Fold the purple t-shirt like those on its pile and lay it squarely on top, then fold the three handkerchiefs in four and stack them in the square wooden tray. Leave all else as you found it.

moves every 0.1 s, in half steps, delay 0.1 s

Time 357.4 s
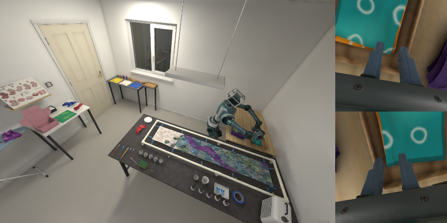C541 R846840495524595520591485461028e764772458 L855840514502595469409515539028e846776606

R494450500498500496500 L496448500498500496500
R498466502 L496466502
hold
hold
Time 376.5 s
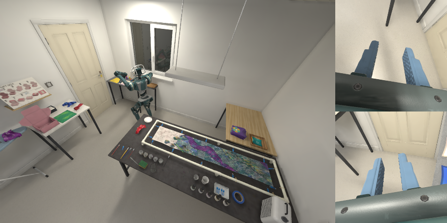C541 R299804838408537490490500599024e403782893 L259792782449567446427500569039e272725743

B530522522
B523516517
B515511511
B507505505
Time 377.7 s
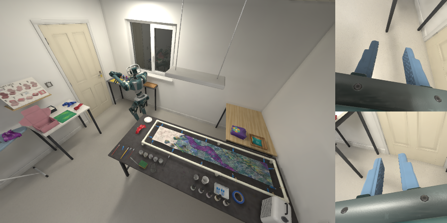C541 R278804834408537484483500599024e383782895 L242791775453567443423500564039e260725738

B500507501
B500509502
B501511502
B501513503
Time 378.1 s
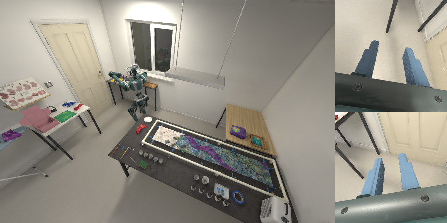C541 R275804831409537484483500598024e380782892 L240791772453567442423500563039e258725735

B501514503
B500516503
B501518503
B501520504
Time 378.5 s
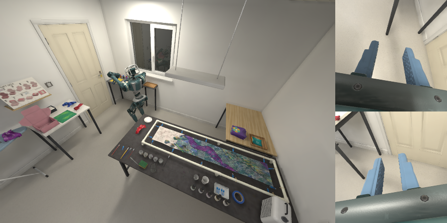C541 R270804825409537483482500598024e374782887 L235791766453567442422500563039e254725729

B501522504
B501524505
B501525505
B501527505
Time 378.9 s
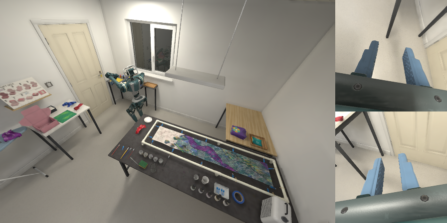C541 R263804816409537482480500598024e366782880 L229791756454567441421500562039e248725719

B501528505
B501530506
B501531506
B501533506
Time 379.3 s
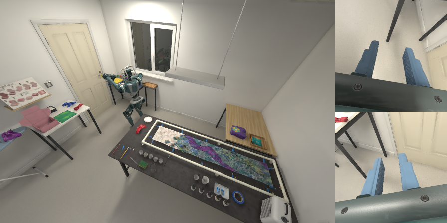C541 R254804805409537480479500598024e356782870 L221791744455567441420500560039e240725708

B501534507
B501535507
B502536507
B502537507
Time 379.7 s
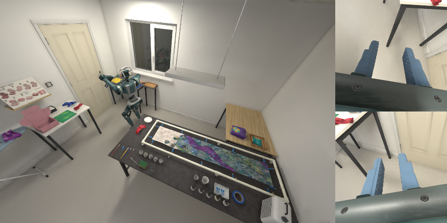C541 R244804791410537478477500597024e344782858 L212791730456567440419500559039e232725694

B501538507
B501538508
B501539508
B502540508
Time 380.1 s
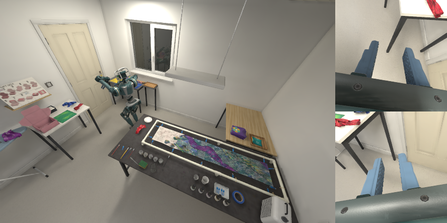C541 R233804775410537476475500597024e332782845 L202791714458567439418500557039e223725678

B502541508
B502540508
B501541508
B501542508
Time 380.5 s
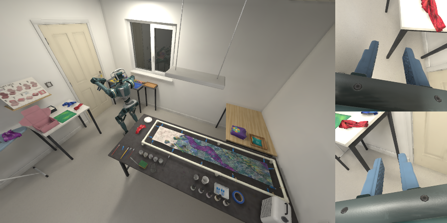C541 R221804759411537474472500596024e318782831 L192791697459567438416500555039e214725661

B501541508
B502541508
B502541508
B502541508
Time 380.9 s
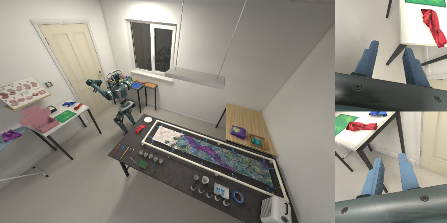C541 R210804742411537472470500595024e305782816 L182791679461567437415500553039e205725644

B501540508
B501540507
B501540507
B502539508
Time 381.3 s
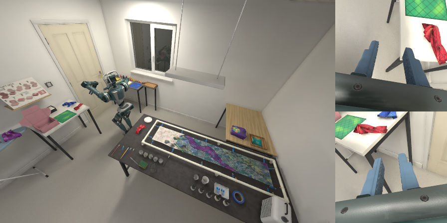C541 R200804725412537470468500595024e293782801 L174791661462567436414500551039e197725627

B502538508
B501538507
B501537507
B501536507
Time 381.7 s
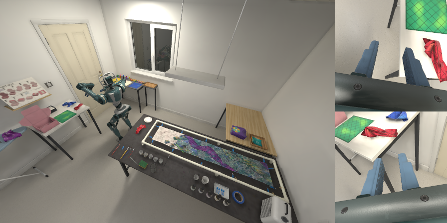C541 R190804709413537468466500594024e282782787 L165791644464567435413500549039e190725611

B502534507
B502533506
B501532506
B501531506
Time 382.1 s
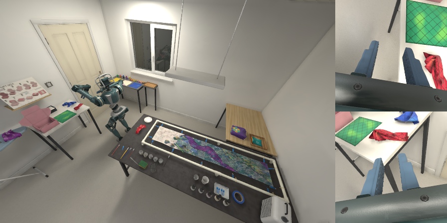C541 R182804694413537466464500593024e272782775 L158792630465567434412500547039e184725597

B501530506
B501528506
B501526505
B501525505
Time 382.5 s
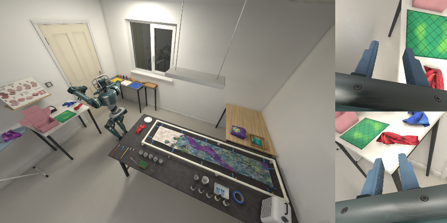C541 R176804682414537465462500593024e264782764 L153792617466567434411500546039e179725584

B501524504
B501522504
B501519504
B501517504
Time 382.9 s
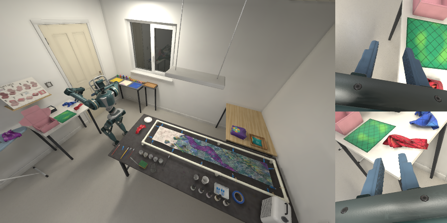C541 R170804672414537464461500592024e258782755 L149792607467567433410500544039e175725575

B500516503
B500515502
B501512502
B501510502
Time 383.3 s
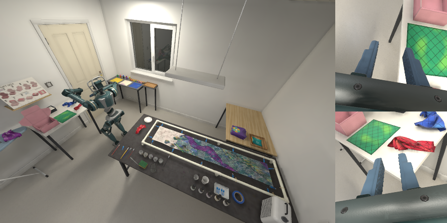C541 R167804666415537463460500592024e255782750 L146791600468567433410500544039e173725568

B500508502
B500506501
B500504501
hold
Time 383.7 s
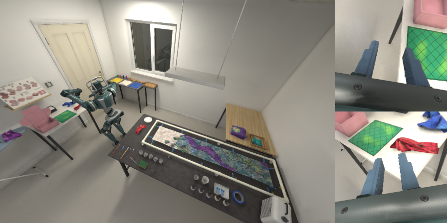C541 R166804663415537463460500592024e253782747 L145791597468567433410500543039e172725566

B500501500
B501502500
B501504500
B501506500
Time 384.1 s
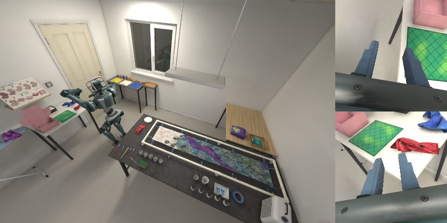C541 R165804662415537463460500592024e252782747 L145791597468567433410500543039e171725565

B501508500
B502510500
B502512500
B503514500
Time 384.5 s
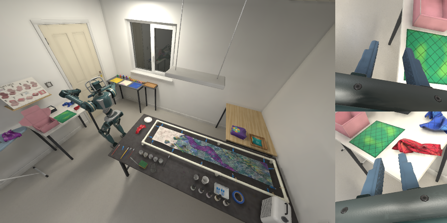C541 R163804659415537463460500592024e250782743 L142791593468567433410500543039e169725561

B503516500
B503517500
B503519500
B504521500
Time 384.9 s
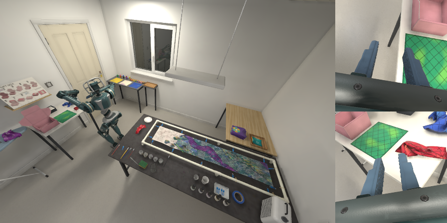C541 R159804653415537463460500592024e246782737 L138791587468567433410500543039e165725555

B504523500
B505524500
B505525499
B505527499
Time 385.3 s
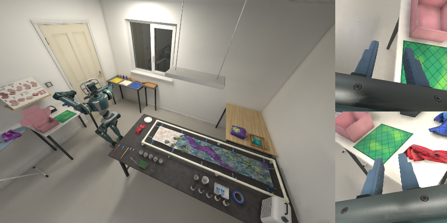C541 R153804644415537463460500592024e240782728 L132791578468567433410500543039e159725547

B505529500
B506530500
B506531500
B506533500
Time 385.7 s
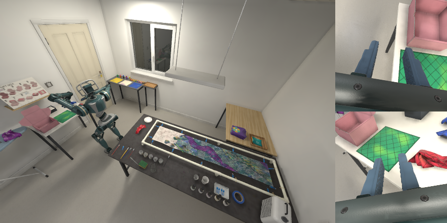C541 R146804634415537463460500592024e233782718 L125791568468567433410500543039e151725536

B506534500
B506535500
B507536500
B507537500
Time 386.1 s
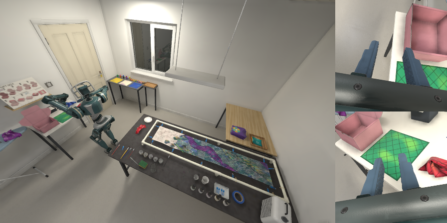C541 R137804621415537463460500592024e224782705 L116791555468567433410500543039e143725523

B507538499
B507539499
B507539500
B508540500
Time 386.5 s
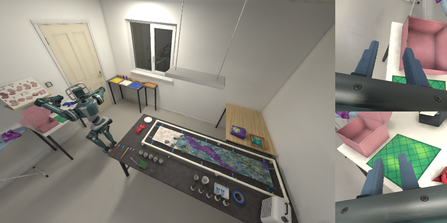C541 R128804607415537463460500592024e215782691 L107791541468567433410500544039e133725509

B508540500
B508540500
B507541500
B507541499
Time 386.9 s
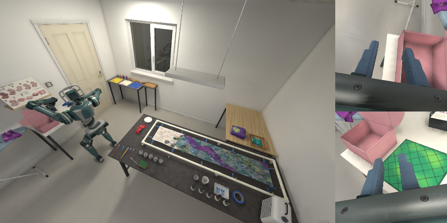C541 R118804593415537463460500592024e205782676 L097791527468567433410500544039e123725495

B508541499
B508541500
B508542500
B507541500
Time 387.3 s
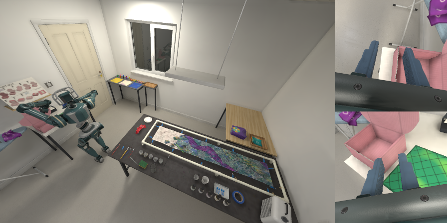C541 R109804580415537463460500592024e197782665 L088792514468567433410500544039e115725484

B507541500
B508541500
B508540500
B507539500
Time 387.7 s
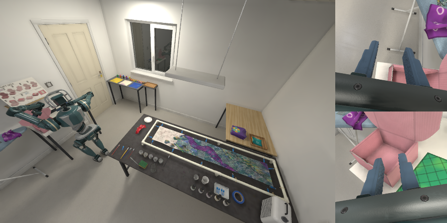C541 R097804563415537463460500592024e185782647 L076792497468567433410500544039e103725465

B507539499
B507539499
B507538500
B507537500
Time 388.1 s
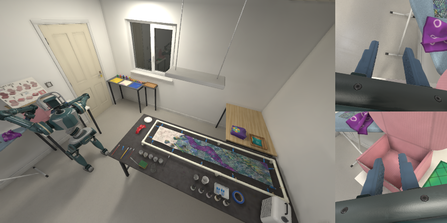C541 R088804549415537463461500592024e175782633 L067792483468567433410500544039e093725451

B507536500
B507534500
B506533500
B506532500
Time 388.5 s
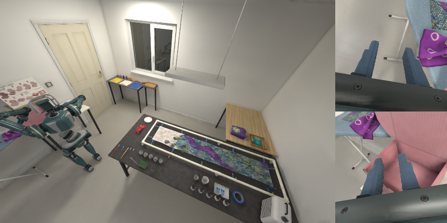C541 R079804537415537463461500592024e167782620 L058791471467567433410500544039e084725439

B506531500
B505530500
B505528499
B505527499
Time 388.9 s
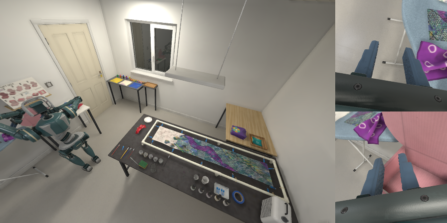C541 R072804526415537463461500592024e159782609 L051791460467567433410500544039e077725428

B505525500
B504524500
B504522500
B504521500
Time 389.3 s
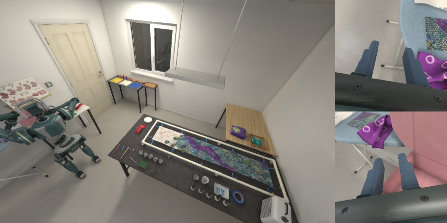C541 R067804518415537464461500592024e155782603 L045792453467567433410500544039e072725422

B504519500
B503517500
B503514500
B502513500
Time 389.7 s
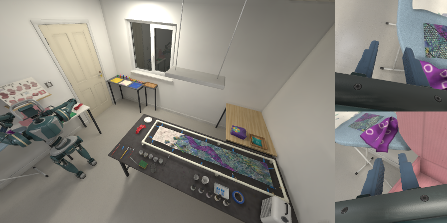C541 R062804511415537464461500592024e149782595 L040791445467567433410500544039e067725413

B502511500
B502510500
B501507500
B501505500
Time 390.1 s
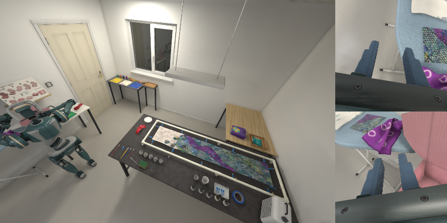C541 R059804507415537464461500592024e147782591 L038792442467567433410500544039e064725410

B501503500
hold
hold
hold
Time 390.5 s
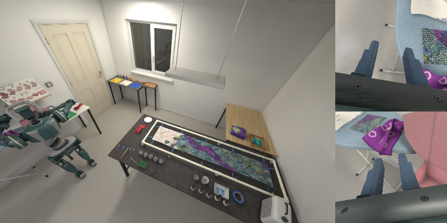C541 R059804507415537464461500592024e146782591 L037792441467567433410500544039e064725409

L498510508490512498500
L495520516482524495500
L497524520478528495500
L497522520476528497500
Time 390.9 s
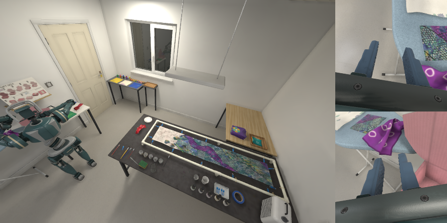C541 R059804507415537464461500592024e146782591 L037795444460561431417508555039e062726415

L495522518476528497500
L495524518478528495500
L497524518478528495500
L497522518478528495500
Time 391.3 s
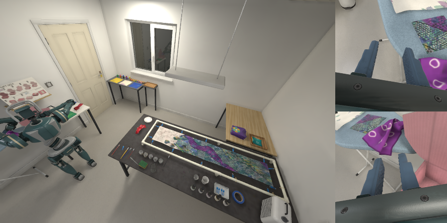C541 R059804507415537464461500592024e146782591 L036800448447550432431521569039e061729424

L497522518478528495500
L497524518478528495500
L499524518476528495500
L499522518476528497500
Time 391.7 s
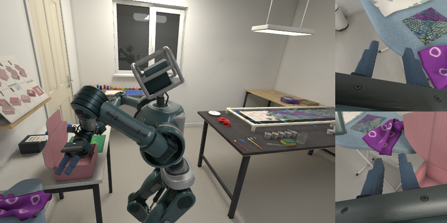C521 R395618437452537421415500552024e418596556 L408619378484541410412536532039e441546377

L489522514484528485500
L489524514485528483500
L489522514485528483500e488510531
L489522514485528483500e488508531
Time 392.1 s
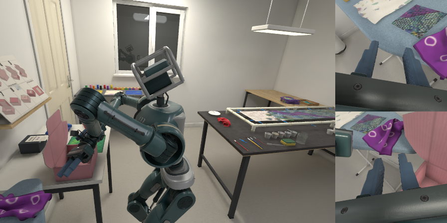C521 R395619437452537421415500552024e418596556 L406624381470533411426550544039e437549383

L491522515485528483500
L492524514485528483500
L492524514485528483500
L493522515485526483500
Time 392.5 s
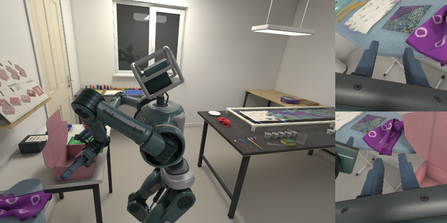C521 R395618437452537421415500552024e418596556 L404629384455528415443564551039e435552388

L493522515484526485500
L493522515484528485500
L495522514483528482500
L496522515483528482503
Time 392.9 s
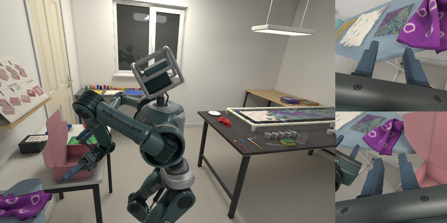C521 R395618437452537421415500552024e418596556 L402633387442524422462576552039e433554393

L495522516485528483500
L495522516485528483500
L496522515485528483500e495512509
L496524515485528483500e491518495
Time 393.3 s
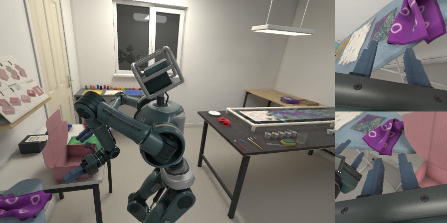C521 R395619437452537421415500552024e418596556 L401638391430524433483586549042e432557397

L495524514485528483500e492516497
L495522514485526483500e492514497
L495522516485528483500e489520481
L496522515484528485500e485528461
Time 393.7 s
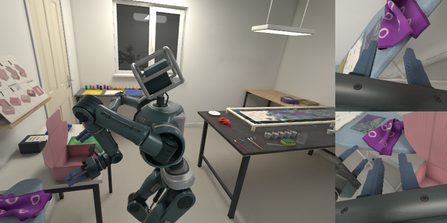C521 R395618437451537421415500552024e418596556 L400643394420527446504592540042e430560395

L496522515484528485500e487532452
L496520515485526483500e492528451
L496520515485526483500e495526448
L496522515485528483503e498526448
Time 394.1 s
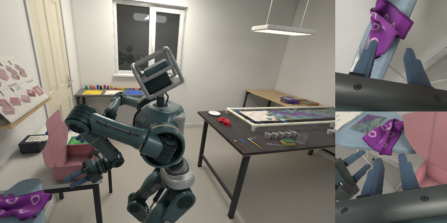C521 R395618437452537421415500552024e418596556 L399648397414532459522594526042e428567385

L496522515483528482500e501526450
L496520515484526485500e501516460
L498514509492518491500e502514474
L500504503497506498500
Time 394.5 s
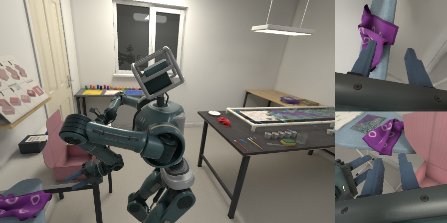C521 R395618437452537421415500552024e418596556 L399652400412537471535593512045e428570376

L500500500
hold
hold
L500500500
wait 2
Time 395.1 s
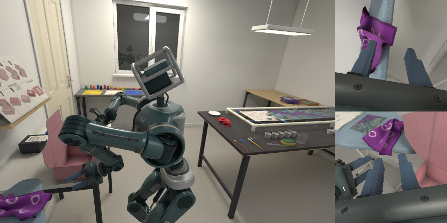C521 R395618437452537421415500552024e418596556 L399652400412537471535593511045e428571376

L491512498497500510500e491544485
L481524495494500521503e486584472
L478528493492500527500e490600467
L478524493491500528503e497594475
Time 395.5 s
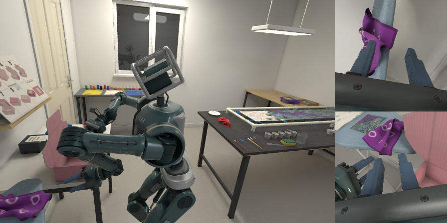C521 R395619437452537421415500552024e418596556 L395656399408525470524597508048e426585371

L479522494491500528500
L476518494492500527500e506574482
L477516497492502527500e525596451
L476514492490500525504e545610429
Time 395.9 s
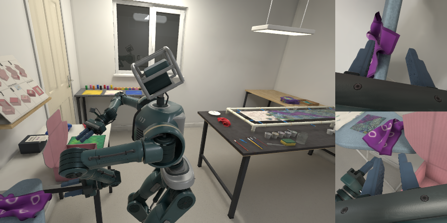C521 R395618437452537421415500552024e418596556 L390660399405504470504600502050e428603366

L476512489490500525500e542590449
L476508489491500528500e528564481
L475504493491502528500e516544499
L475502493492502524500e513538503
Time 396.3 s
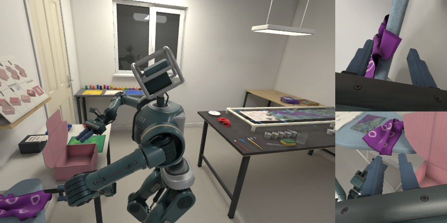C521 R395618437452537421415500552024e418596556 L385662396406482470483598495054e435618360

L475500493496500515500e510522497
L473500492499500504503e509510492
L471496492e509502485
L472494491e512508484
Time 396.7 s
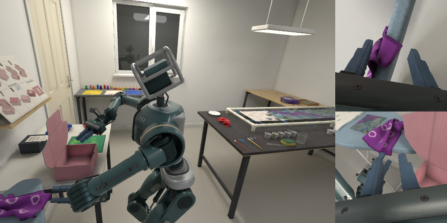C521 R395618437452537421415500552024e418596556 L380662395408476470477597493057e436622359

L472490491e515508481
L473488492e513506483
L483492492e509504489
L494498498
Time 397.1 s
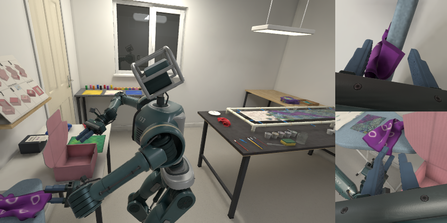C521 R395618437452537421415500552024e418596556 L374660393408476470477597493057e439623355

hold
hold
L502496501
L503490502e506504492
L503488502e510508490
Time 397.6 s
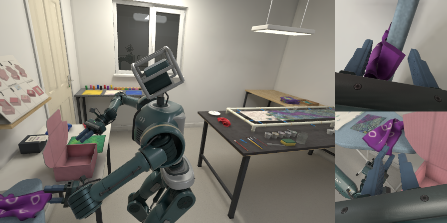C521 R395618437452537421415500552024e418596556 L374659393408476470477597493057e440623354

L506492502e510508490
L508492503e509506492
L509494502500500500497e511510493
L510494503e511510493
